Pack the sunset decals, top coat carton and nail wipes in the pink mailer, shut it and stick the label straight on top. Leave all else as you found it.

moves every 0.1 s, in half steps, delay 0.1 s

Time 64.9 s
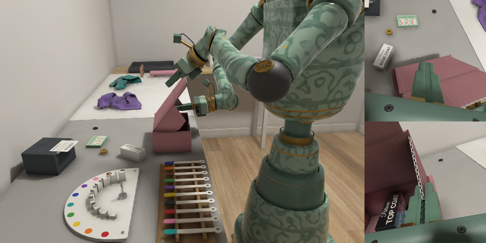C522 R489590515401512500500504600002e546551579 L487559483436571530543500591000e545535400

L545520538496514488500
L542524518502506499500
L535530506505502506500
L530532502506500511500
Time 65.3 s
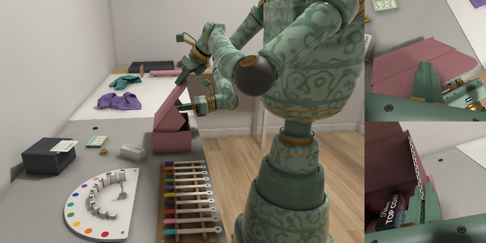C522 R489591515401512500500504600002e547551579 L496562492445576534553500585000e543537405

L525536503506500511500
R499496498500500500500 L521542501509500511500
L513546500509500511500
L504546499509500511500
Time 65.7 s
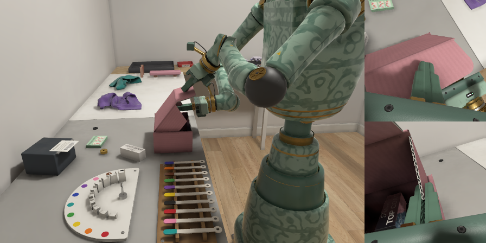C522 R489591515401511500500504600002e547551579 L500568493440571537553500585000e548542403

L494542499507500512500
L492538499506500511500
R500498500 L494528499504500505500
L497514500
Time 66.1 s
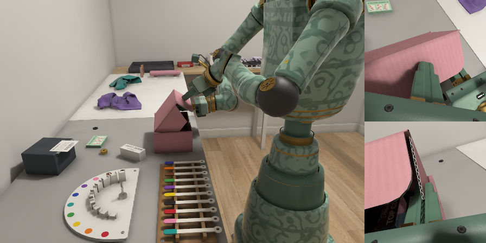C522 R489591515401511500500503600002e547551579 L499576493434563541553501585000e554546401

L502500499499500496500
L507490499498500494500
L507486499496500495500
L504488499496500495500
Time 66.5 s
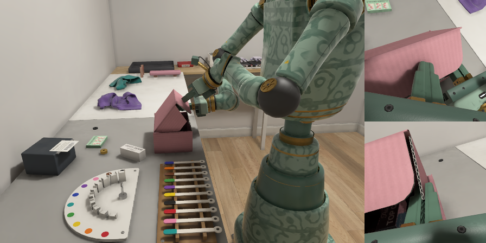C522 R489590515401512500500503600002e546551579 L500576493435564541553500585000e553546401

L502492499
hold
hold
hold
